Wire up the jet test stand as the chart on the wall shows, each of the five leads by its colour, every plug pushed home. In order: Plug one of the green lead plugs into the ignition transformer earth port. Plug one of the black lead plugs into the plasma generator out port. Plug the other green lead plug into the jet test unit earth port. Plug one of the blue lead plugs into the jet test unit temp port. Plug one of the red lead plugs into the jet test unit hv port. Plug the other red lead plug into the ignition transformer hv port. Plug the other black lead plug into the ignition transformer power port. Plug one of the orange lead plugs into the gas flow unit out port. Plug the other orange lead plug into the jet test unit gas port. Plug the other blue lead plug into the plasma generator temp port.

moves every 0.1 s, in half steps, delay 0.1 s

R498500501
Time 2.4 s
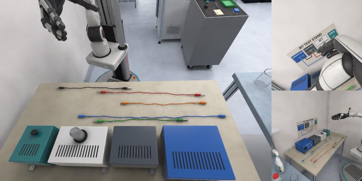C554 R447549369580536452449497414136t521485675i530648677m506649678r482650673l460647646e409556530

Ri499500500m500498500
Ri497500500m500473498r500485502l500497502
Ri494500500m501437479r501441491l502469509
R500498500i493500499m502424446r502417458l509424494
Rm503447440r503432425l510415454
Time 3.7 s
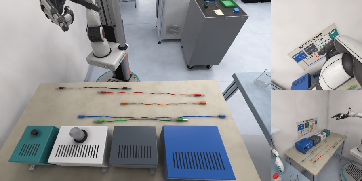C554 R450549368581535453450497413097t521484675i522643678m509562605r486557594l470554587e413556528

B499540521
Rl500501499 B499548525
B499555530
B498560533
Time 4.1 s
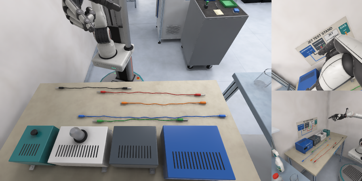C554 R478549365584535458457497410097t521484675i522643678m509562605r486557594l470555585e431556521

B498564534
B498566535
B498568537
B498567536
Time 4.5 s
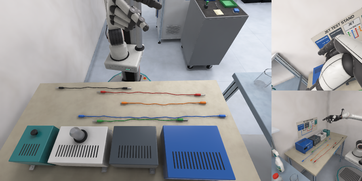C554 R520549362588536468466497406097t521484675i522643678m509562605r486557594l470556585e457556513

B498565535
B498560532
B498555530
B499548526
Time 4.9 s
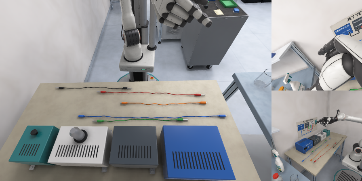C554 R561549365590536477476497403097t521484675i522643678m509562605r486557594l470556585e481556508

B499541522
B500531517
B500522512
R494498500 B500511506
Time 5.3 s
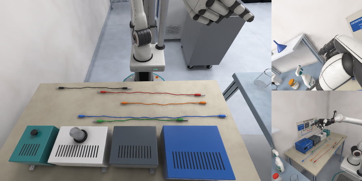C554 R585549368592536482482497402097t521484675i522643678m509562605r486557594l470556585e495556507

hold
hold
hold
hold
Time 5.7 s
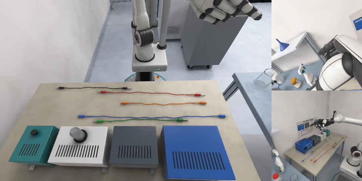C554 R587549369592536483483497402097t521484675i522643678m509562605r486557594l470556585e496556507

R493514496499500502500t500503501i500499500
R486530490501500504500t500508501i500493500
R480546484502498507500t500511501i500492499
R476558481503498511500t500512500i500492499
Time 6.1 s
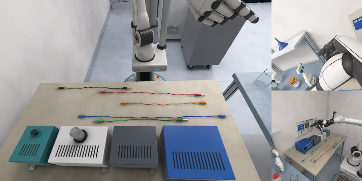C554 R585553368591538483483497402087t522490677i522636679m509562605r486557594l470556585e497555506

R475566478503498513500t499512500i499491499
R475570478503498513500t500513500i500488500
R472574475504498516500t500513500i500487500
R472574475504496516500t500512500i500487499
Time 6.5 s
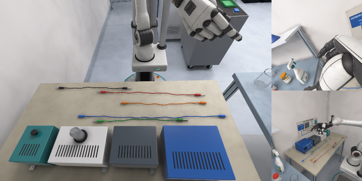C554 R580569363587547486485497401065t521507677i522623678m509562605r486557594l470556585e500554504

R472576475502496515500t500511500i500487492
R472576475502498515500t500510497i500488485
R472574475501498517500t500509491i502489481
R472574475503498518500t501510482i502490487
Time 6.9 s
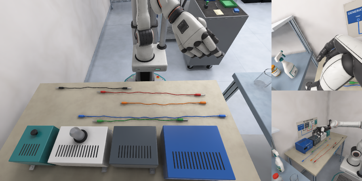C554 R574586357581557489488497401040t522521675i522605665m509562605r486557594l470556585e503552499

R473574478504498516500t501506486i502491494
R473574478502498515500t500504491i500497499
R474574476502498515500t501507494i500497500
R474576476502498515500t501506498i500499500
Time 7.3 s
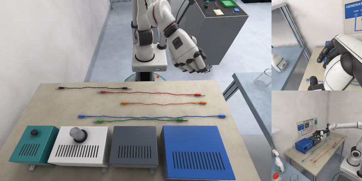C554 R568603352574566492491498400027t522530658i524596656m509562605r486557594l470556585e506551491

R471576477502498515500t500503501i501495498m500500499r500500499l500500498
R473574478501498517500t500498499i500498500m500500501r499500500l500499500
R474574476501498517500t501501498m500500501
R475576476502500515500r500500501l500500501
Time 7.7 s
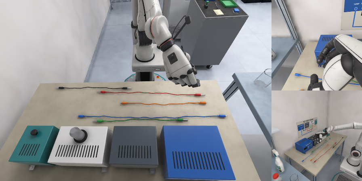C554 R562620347566575495493499400022t523534656i524593656m509562605r486557593l470555584e507549482

R476574475500500515500t501506499
R478574475499498516500t501507498i501494498m500500498r500501498l501501498
R478576475501498517500t500503500i500500499m500501500r500501500l501500500
R480574476500498515500t500502499i501498499m500500499r500500499l501500499
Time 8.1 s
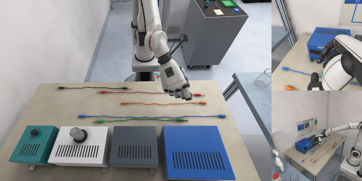C554 R556637341557582497495500400014t525541654i525591656m509562604r486557593l470556584e508549471

R480574476500498515500t500499501i500503501m500500501r500500501l500500501
R482576474499498516500m500500501
R484574475499500516500i499502501r500500501
R486572477500500515500
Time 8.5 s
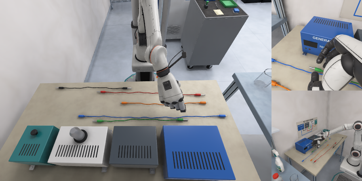C554 R552655335547588499497500400016t524540655i525593656m509562605r486557594l470556585e509551458

R487566480499498512500
R488560482499498512500
R493546488497500510500
R497532495
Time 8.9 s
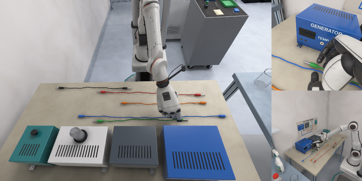C554 R549670331539592500499501400016t524540655i524594657m509562605r486557594l470556585e511553448

R498516501499502502500
hold
hold
hold
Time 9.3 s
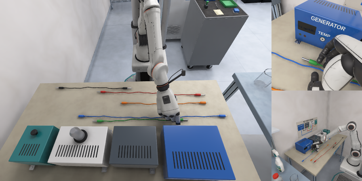C554 R548673330538593500498500400016t524540655i524594657m509562605r486557594l470556585e511554447

hold
R499496502
hold
R499496502
hold
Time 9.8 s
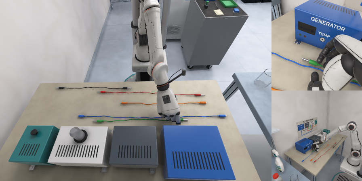C554 R548673330537593500498500400016t524540655i524594657m509562605r486557594l470556585e511554447

hold
hold
R520500502500498506500t500501500i500499500
R542502499499496512500t500506498i501495498m500500499r500500498l500500499
R551502498499498512500t500503500i500498500m500500501r499500500l501500500
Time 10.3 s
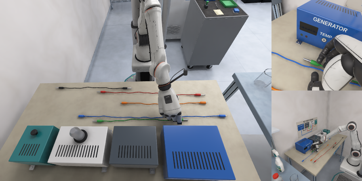C554 R553673330534594500500500400014t525542654i524592656m509562605r486557594l470556585e512554446

R544502500499500510500t500502499i500497499m500500499
R542500499500500508500t501507497i501492497m500500496r500500497l500500497
R544502500500500508500t500498500i500500501m500500501r501500500l500499500
R542506497500500508500t500503499i500496499m500500499r500500499l500500499
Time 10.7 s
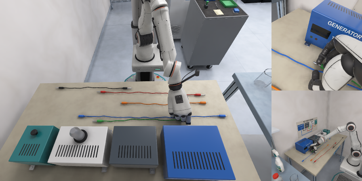C554 R562674330527596500500500400006t525547652i525587655m509561603r486557592l469556583e516555445

R542510497499500510500t499497502i499503502m500500503r500500502l501500502
R530516498i500501501
R515520500
R501516511
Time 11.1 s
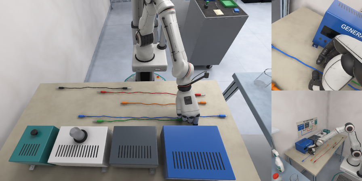C554 R569678329522597500500500400010t524545654i525589657m509561605r486557594l470555585e520557442

R498506522
R496498536
R495498548
R485498546
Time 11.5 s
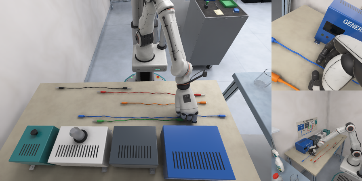C554 R569679336523597500500500400010t524544654i525589657m509561605r486557594l470555585e519555446

R469498535
R462492516
R467482499501500496500
R472476490502500494500
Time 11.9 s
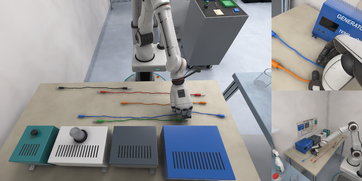C554 R562677340524597499500499400010t524544654i525589657m509561605r486557594l470555585e516553451

R473476486502500494500
R472482482500500494500
R469486477500500492500
R468488474501500490500
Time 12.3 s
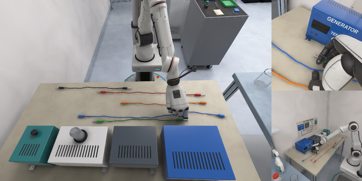C554 R556673336529596500499500400010t524544654i525589657m509561605r486557594l470555585e513553451

R468490474501500490500
R465490476499500489500
R467490476497500489500
R477494485498500491500
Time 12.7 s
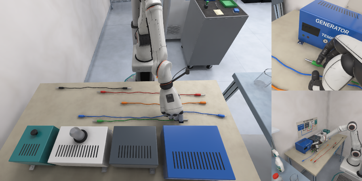C554 R549671330536593500500500400010t524544654i525589657m509561605r486557594l470555585e511554447

hold
hold
hold
R503504497499500510500t500497500i499502500
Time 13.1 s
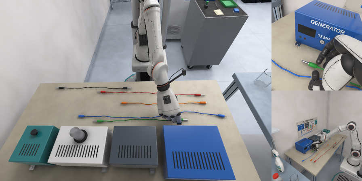C554 R549671329538593500500500400010t524544654i525589657m509561605r486557594l470555585e511554447

R508510492501500517500t500495500i499504500
R510512493501500519500
R506512493499500518500
R508508494499500516500
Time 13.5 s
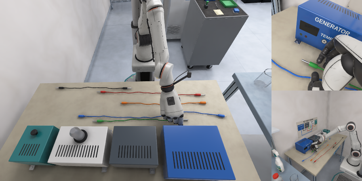C554 R550674327526597500500500400016t524540654i524593657m509561606r486557594l470555585e513555444

R507508491499500516500
R506514493498500516500
R504518495499500512500
R502518499
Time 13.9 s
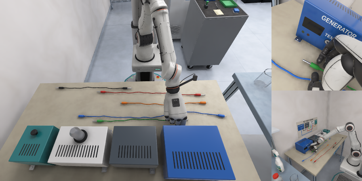C554 R551677325515599500500500400017t524540654i524593657m509561606r486557594l470555585e516556442

R500516500499500502500
hold
hold
Rt500501501
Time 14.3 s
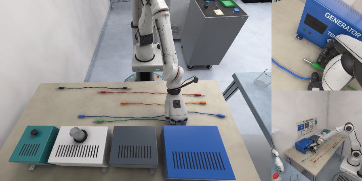C554 R551679325514599500500500400017t524539654i524593657m509561606r486557594l470555585e516557440

hold
Rt500507500i500496500
Rt500506500i500495500
Rt500499500i500495500
Rt500497500i501495500
Ri501495500
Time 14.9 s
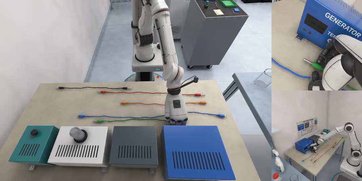C554 R551679325514599500500500400012t524542654i525588657m509561606r486557594l470555585e516557440

Rt500498501i501495500
Ri500495500
Ri500495500
Ri500495500
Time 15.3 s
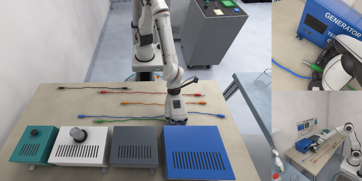C554 R551679325514599500500500400009t524542654i526582657m509561606r486557594l470555585e516557440

Ri501495500
Ri501495500
Ri500495500
Ri500495500
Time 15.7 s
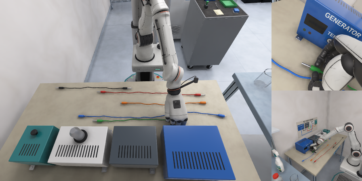C554 R551679325514599500500500400006t524542654i527576657m509561605r486557594l470555585e516557440

Ri500495500
Rt500505500i500499499m500501499l500500499
Rt501508499i501498498m500500496r500500496l500500497
Ri501497498m500499495l501500496
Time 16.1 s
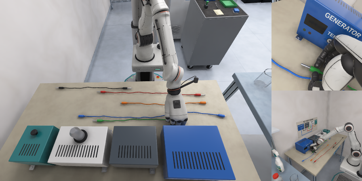C554 R551679325514599500500500400004t524543654i527574656m509562604r486557593l470556583e516557440

Rm500500495r500500496l501501496
Rt500506499m500500495r500500496l501501496
R499504502500500494500m500500496r500500496
R498504501499500487500m500500496r500501497l500501497
